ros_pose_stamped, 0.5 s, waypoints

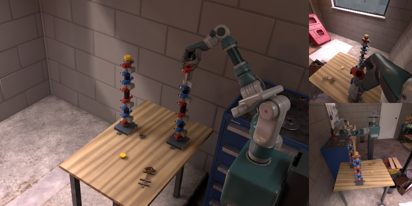R 547 -432 481, -6 49 -87, 99 13 1, 18, tips 14 23 124, 15 67 125, 7 45 63, -10 43 56, -22 42 51. Base. Camera -70 888 1248, 42 -71 -57, -83 -55 6
pose: {position: {x: 0.5475, y: -0.4319, z: 0.4810}, orientation: {x: -0.636, y: -0.728, z: -0.170, w: 0.191}}
gripper: {position: 0.0178}
thumb: {thumb_x: 0.0145, thumb_y: 0.0234, thumb_z: 0.1242}
index: {index_x: 0.0147, index_y: 0.0672, index_z: 0.1251}
middle: {middle_x: 0.0066, middle_y: 0.0452, middle_z: 0.0627}
ring: {ring_x: -0.0098, ring_y: 0.0425, ring_z: 0.0558}
little: {little_x: -0.0216, little_y: 0.0416, little_z: 0.0508}
base: {forward: 0.0000, left: 0.0000, turn_left: 0.000}

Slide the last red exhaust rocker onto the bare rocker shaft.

pose: {position: {x: 0.5477, y: -0.4319, z: 0.4364}, orientation: {x: -0.579, y: -0.775, z: -0.155, w: 0.201}}
gripper: {position: 0.0024}
thumb: {thumb_x: 0.0180, thumb_y: 0.0465, thumb_z: 0.1172}
index: {index_x: 0.0181, index_y: 0.0453, index_z: 0.1181}
middle: {middle_x: 0.0066, middle_y: 0.0444, middle_z: 0.0633}
ring: {ring_x: -0.0100, ring_y: 0.0424, ring_z: 0.0558}
little: {little_x: -0.0213, little_y: 0.0416, little_z: 0.0508}
base: {forward: 0.0002, left: 0.0000, turn_left: 0.000}
